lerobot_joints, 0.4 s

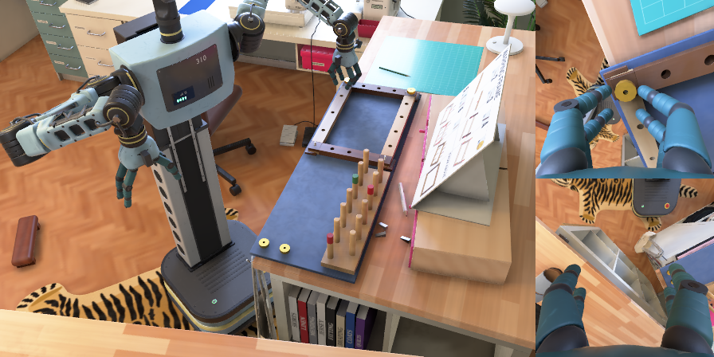R joints 115 69 -86 110 108 -111 -45, 401 -300 1218, 0 0 -100, 0 100 0, 112, tips 19 -66 131, 19 66 131, -19 66 131, -19 -66 131. L joints 64 135 -96 117 -84 60 -11, 153 569 970, 0 0 -100, 99 16 0, 33, tips 19 24 131, 19 -25 131, -19 -24 131, -19 24 131. Torso joints 767. Base. Camera 1314 -574 2049, -61 40 -69, 62 78 -9
{"right_j1.pos": 114.5, "right_j2.pos": 68.6, "right_j3.pos": -86.5, "right_j4.pos": 110.2, "right_j5.pos": 108.5, "right_j6.pos": -111.4, "right_j7.pos": -44.6, "right_grip.pos": 100, "right_thumb_x.pos": 18.6, "right_thumb_y.pos": -65.9, "right_thumb_z.pos": 131.1, "right_index_x.pos": 18.6, "right_index_y.pos": 65.8, "right_index_z.pos": 131.2, "right_middle_x.pos": -18.6, "right_middle_y.pos": 65.7, "right_middle_z.pos": 131.2, "right_ring_x.pos": -18.6, "right_ring_y.pos": -65.7, "right_ring_z.pos": 131.2, "left_j1.pos": 63.9, "left_j2.pos": 135.1, "left_j3.pos": -95.7, "left_j4.pos": 117.4, "left_j5.pos": -84.0, "left_j6.pos": 60.1, "left_j7.pos": -11.2, "left_grip.pos": 29, "left_thumb_x.pos": 18.8, "left_thumb_y.pos": 24.4, "left_thumb_z.pos": 130.6, "left_index_x.pos": 18.6, "left_index_y.pos": -24.7, "left_index_z.pos": 131.0, "left_middle_x.pos": -18.6, "left_middle_y.pos": -24.3, "left_middle_z.pos": 131.0, "left_ring_x.pos": -18.6, "left_ring_y.pos": 24.0, "left_ring_z.pos": 130.6, "t1.pos": 767.5, "forward.pos": 0.0, "left.pos": 0.0, "turn_left.pos": 0.0}

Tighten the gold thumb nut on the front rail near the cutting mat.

{"right_j1.pos": 114.5, "right_j2.pos": 68.6, "right_j3.pos": -86.5, "right_j4.pos": 110.2, "right_j5.pos": 108.5, "right_j6.pos": -111.4, "right_j7.pos": -44.6, "right_grip.pos": 100, "right_thumb_x.pos": 18.6, "right_thumb_y.pos": -65.8, "right_thumb_z.pos": 131.2, "right_index_x.pos": 18.6, "right_index_y.pos": 65.7, "right_index_z.pos": 131.2, "right_middle_x.pos": -18.6, "right_middle_y.pos": 65.7, "right_middle_z.pos": 131.2, "right_ring_x.pos": -18.6, "right_ring_y.pos": -65.7, "right_ring_z.pos": 131.2, "left_j1.pos": 60.4, "left_j2.pos": 130.9, "left_j3.pos": -92.9, "left_j4.pos": 113.0, "left_j5.pos": -81.0, "left_j6.pos": 59.5, "left_j7.pos": 53.9, "left_grip.pos": 29, "left_thumb_x.pos": 18.8, "left_thumb_y.pos": 24.3, "left_thumb_z.pos": 130.6, "left_index_x.pos": 18.6, "left_index_y.pos": -24.4, "left_index_z.pos": 130.9, "left_middle_x.pos": -18.6, "left_middle_y.pos": -24.2, "left_middle_z.pos": 130.8, "left_ring_x.pos": -18.6, "left_ring_y.pos": 23.5, "left_ring_z.pos": 130.6, "t1.pos": 767.5, "forward.pos": -0.1, "left.pos": 0.0, "turn_left.pos": 0.0}
